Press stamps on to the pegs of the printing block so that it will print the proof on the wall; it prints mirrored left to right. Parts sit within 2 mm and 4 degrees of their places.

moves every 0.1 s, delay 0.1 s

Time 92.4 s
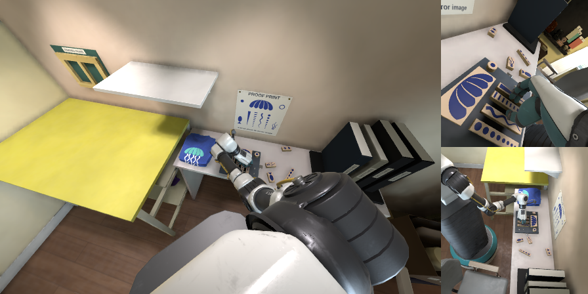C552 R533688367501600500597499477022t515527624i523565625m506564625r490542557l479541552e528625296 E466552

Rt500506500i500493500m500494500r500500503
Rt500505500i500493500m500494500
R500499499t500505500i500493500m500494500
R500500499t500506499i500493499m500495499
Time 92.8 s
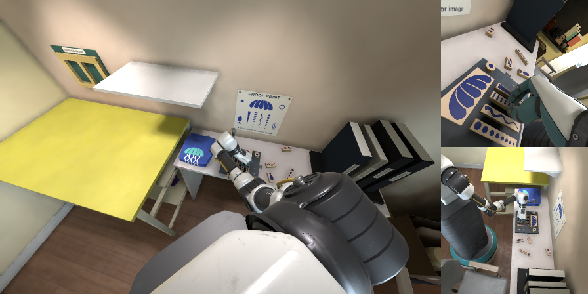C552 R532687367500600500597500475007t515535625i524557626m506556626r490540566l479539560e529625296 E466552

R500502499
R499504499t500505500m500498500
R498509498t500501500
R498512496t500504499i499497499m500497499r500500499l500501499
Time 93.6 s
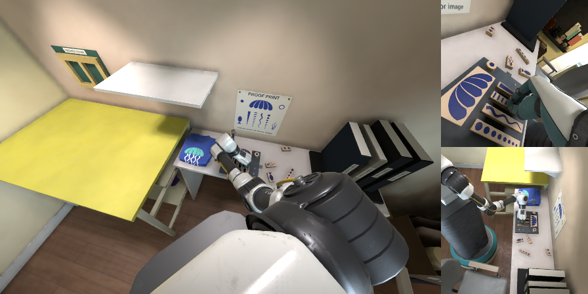C552 R532689368501600501597499475000t515541624i523549625m506549625r490540564l479539558e528625298 E466552

Rl500501498
Rr500501498
hold
Rl500501499
hold
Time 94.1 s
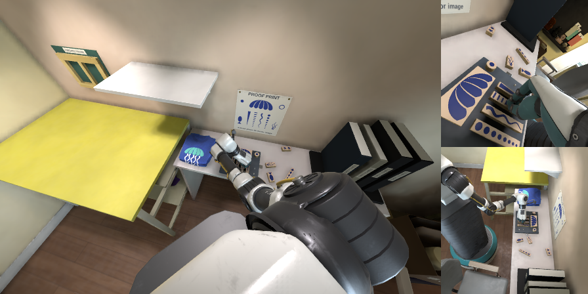C552 R533689368501600501597499475000t515540624i523548625m506549624r490541560l479540554e528625298 E466552

R498504497t501503498i500501500m500501500
R499495499t500488501i502514503m501517503r499500502l500500502
R502488500t500475501i503533502m501528502r500499505l500499504
R507484501500499500500t500466500i500535500m500531500r500499505
R514487500500497500500t500475499i499523499m499520499r500499503
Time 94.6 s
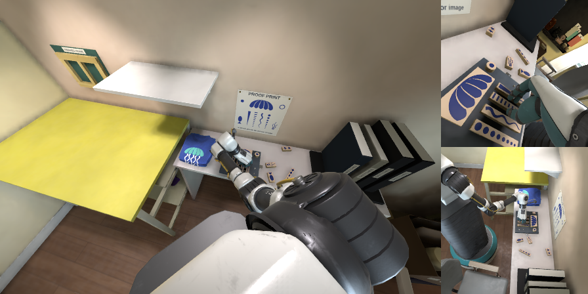C552 R533687367500600500597500475030t515525626i526569628m507569627r490541563l478540557e529625296 E466552

R521493500500495500500i498512498m499514499r500500502l500500501
R526496501500494500500l500500501
R527498502500494500500
R527498502500494500500
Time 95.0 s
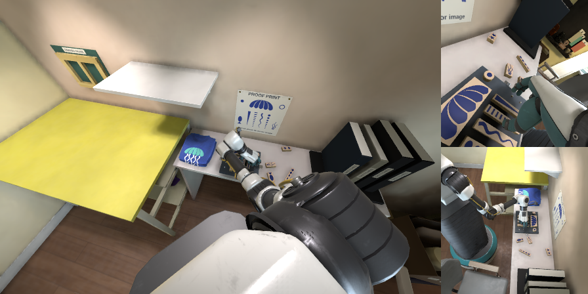C552 R542685368500600500598500482067t515506624i524587626m506587626r490540566l478540559e536626295 E466552

R527498502500494500500
R527498502500493500500
R527498501500493499500
R528498501500494499500
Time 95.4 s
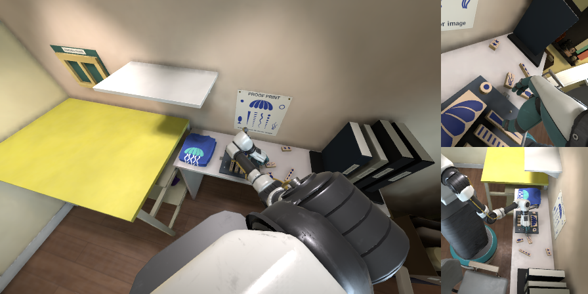C552 R553685369500600499600500491068t515505624i524588626m506588626r490540566l478540559e546626293 E466552

R527498501500494500500
R527499502500494500500
R527499502500494500500
R527498502500494500500
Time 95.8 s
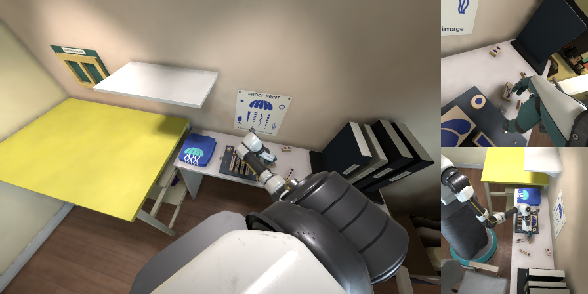C552 R564685370500600499600500500068t515505624i524588626m506588626r490540566l478540559e556624292 E466552

R527498502500494500500
R524502501500494500500
R518509501501496500500
R511513500501497500500
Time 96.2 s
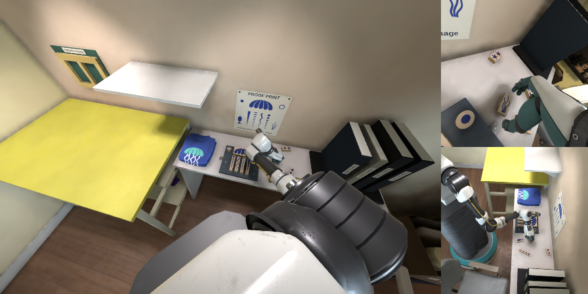C552 R574686371500600499600500508068t515505624i524588626m506588626r490540566l478540559e565620291 E466552

R505512499
R500507499
R498502500
R499500500
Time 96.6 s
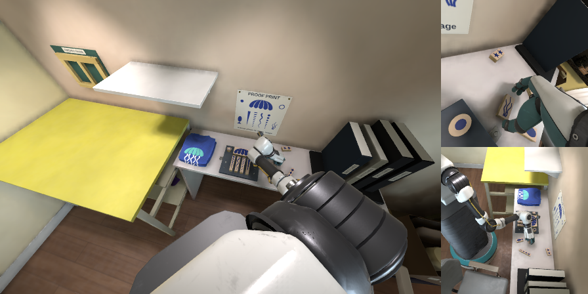C552 R576690371500600500600500509068t515505624i524588626m506588626r490540566l478540559e565621290 E466552

hold
hold
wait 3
R498498500
hold
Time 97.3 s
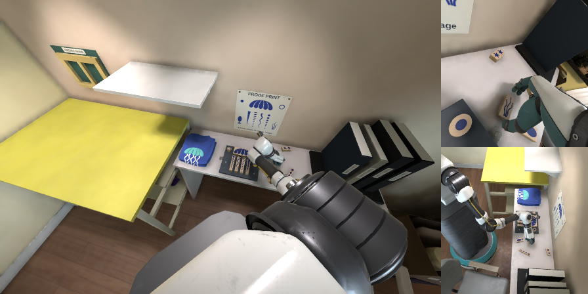C552 R576690371500600500600500509068t515505624i524588626m506588626r490540566l478540559e564621290 E466552

hold
hold
R500506500
R500513500
R499514499
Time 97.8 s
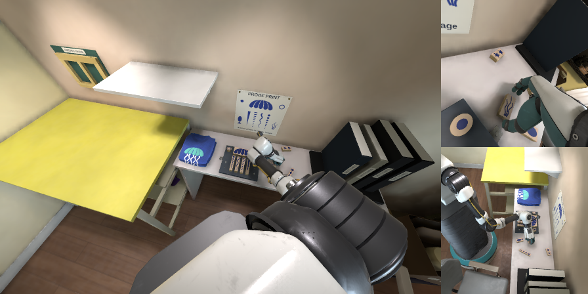C552 R576691371500600500600500509068t515505624i524588626m506588626r490540566l478540559e564621291 E466552

R499510499500500499500t500507500i500496500m500495500
R499506499
R499502500i500496500m500495500
Rt500500501i500496500m500495500
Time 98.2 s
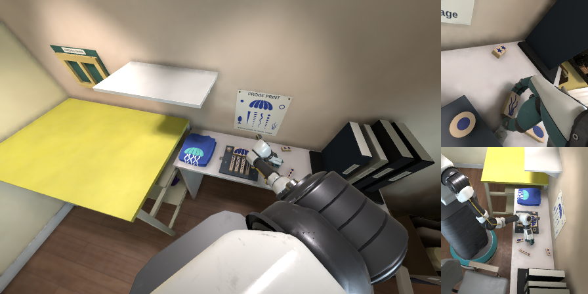C552 R576696371500600500600500509060t515510624i524585626m506584626r490540566l478540559e560622291 E466552

Ri500496500m500500499
Rt500505500i499500500m500499500
R500498499t501513499i499498500m500497499r500500498l501500499
R500496499t501520498i499495500m500492499r500500497l501500497
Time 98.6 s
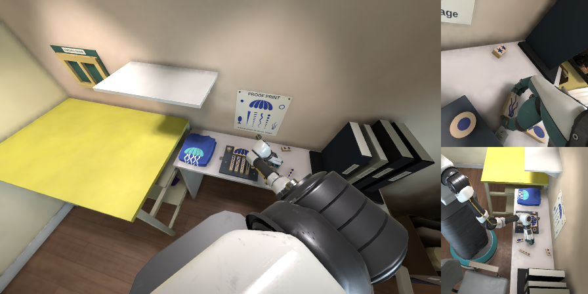C552 R576697371500600500600500509059t515509625i524582626m506583625r490540566l478540559e560622292 E466552

R500492499i500492499m500491498
R499485500t501517498i500491499m500489498r500500497
R498477500r500500497l500500498
R492469500500497500500l501501498
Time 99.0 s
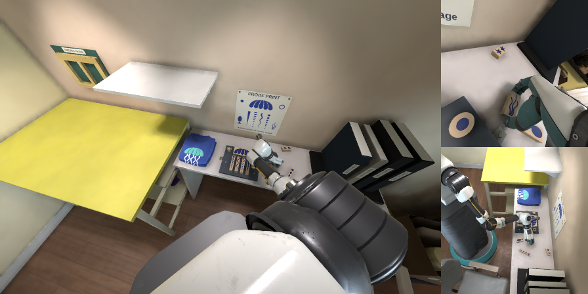C552 R576694371501600500600499509056t515513625i524583625m506583625r490540563l479540556e561622291 E466552

R485466499499493500500r500500497l501501498
R474475499499487500500m500490498l500501498
R465489499500483500500r500500497l500500498
R459498498500481500500
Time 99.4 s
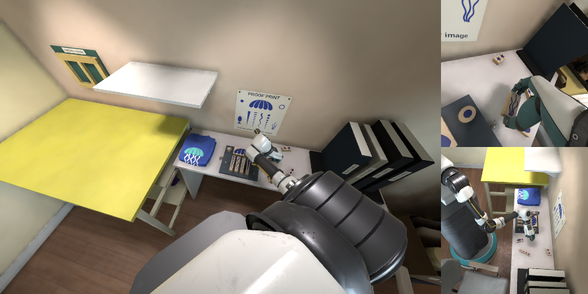C552 R571683371501600499598499518056t515512625i524583625m506582625r491540560l479541554e566621289 E466552

R459499499500480500500t500518497r499501498l500501498
R459499500500480501500
R460499499500480501500
R461499499500481500500r500501499
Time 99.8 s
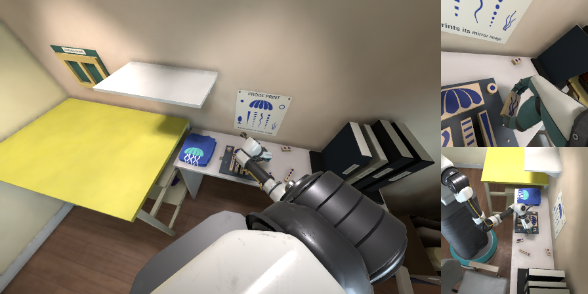C552 R555683371500600499590500544056t515512624i524583625m507582625r490541557l479541551e559626283 E466552

R461499499500481500500
R461498499500481500500
R460498499500480500500t501518498r500502499
R460499499500480500500
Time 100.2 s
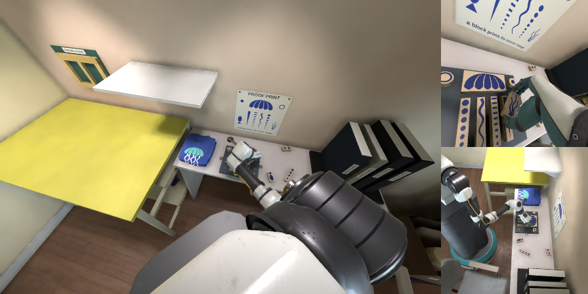C552 R539683371501600499575500567056t515512624i524583625m507582625r490542556l478542551e551629279 E466552

R460499499500480501500
R461499499500481501500
R460499499500481500500
R460499499500481500500
